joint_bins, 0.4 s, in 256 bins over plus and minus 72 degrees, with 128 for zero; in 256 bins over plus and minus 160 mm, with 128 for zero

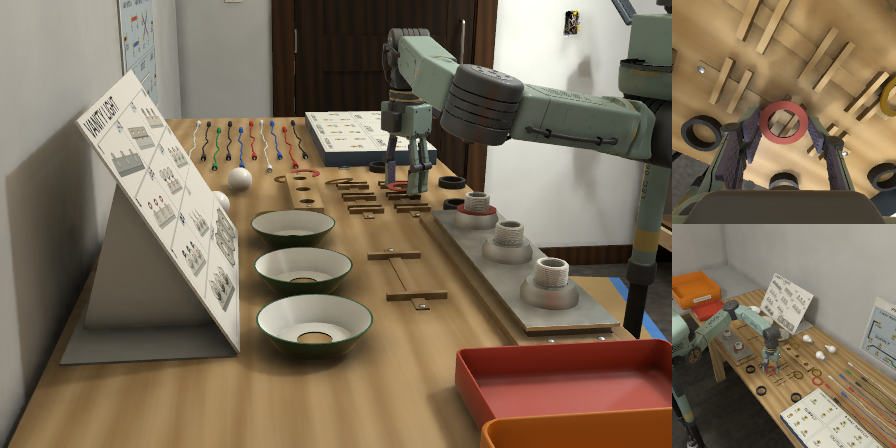R joints -19 99 79 116 77 96 56, 550 -276 883, 0 0 -100, 43 -90 0, 60. Torso joints 603. Base. Camera 1029 1040 1253, -24 -92 -31, -97 25 1

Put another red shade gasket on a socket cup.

114 136 116 133 115 132 133 118 128 128 128 128
